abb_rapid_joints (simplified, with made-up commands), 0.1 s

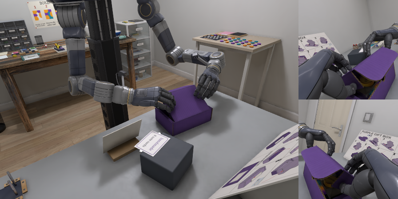R joints 34 19 -34 85 77 -57 -44, 547 -66 95, 20 66 -72, 71 41 58, 31, tips 15 25 124, 21 71 126, 4 70 125, -12 65 121, -28 67 109. L joints 34 33 -38 68 93 -66 -54, 565 79 94, 4 -70 -71, -61 55 -57, 32, tips 15 -25 124, 21 -72 125, 4 -72 125, -12 -69 122, -28 -69 110. Torso joints 566. Base. Camera 1013 -469 473, -71 50 -50, 59 80 -5
T_ROB_R: MoveAbsJ [33.8,19.3,-33.9,85.0,77.1,-57.3,-44.3], v10, fine, tool0;
T_ROB_R: g_MoveTo 30.6;
T_ROB_R: Set_thumb [14.8,24.6,124.5];
T_ROB_R: Set_index [20.9,70.9,125.6];
T_ROB_R: Set_middle [3.9,69.5,125.3];
T_ROB_R: Set_ring [-12.5,65.4,121.5];
T_ROB_R: Set_little [-27.8,67.2,108.9];
T_ROB_L: MoveAbsJ [33.6,33.3,-37.7,67.9,93.1,-66.5,-54.1], v10, fine, tool0;
T_ROB_L: g_MoveTo 32.2;
T_ROB_L: Set_thumb [14.7,-24.9,123.6];
T_ROB_L: Set_index [20.8,-72.4,125.0];
T_ROB_L: Set_middle [4.3,-71.7,125.1];
T_ROB_L: Set_ring [-12.4,-68.9,121.6];
T_ROB_L: Set_little [-27.7,-69.0,109.7];
Set_torso [565.9];
Set_base [0.0,0.0,0.0];

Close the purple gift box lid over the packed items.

T_ROB_R: MoveAbsJ [33.9,23.6,-35.8,86.4,69.5,-62.9,-34.1], v200, fine, tool0;
T_ROB_R: g_MoveTo 35.2;
T_ROB_R: Set_thumb [14.8,21.6,124.5];
T_ROB_R: Set_index [20.9,73.9,125.6];
T_ROB_R: Set_middle [3.9,72.5,125.3];
T_ROB_R: Set_ring [-12.5,69.3,121.5];
T_ROB_R: Set_little [-27.8,71.2,108.9];
T_ROB_L: MoveAbsJ [33.0,38.6,-40.5,67.1,88.8,-70.0,-49.1], v300, fine, tool0;
T_ROB_L: g_MoveTo 34.3;
T_ROB_L: Set_thumb [14.7,-23.9,123.6];
T_ROB_L: Set_index [20.8,-75.4,125.0];
T_ROB_L: Set_middle [4.3,-74.7,125.1];
T_ROB_L: Set_ring [-12.4,-71.9,121.6];
T_ROB_L: Set_little [-27.7,-72.0,109.7];
Set_base [0.0,-0.1,0.0];
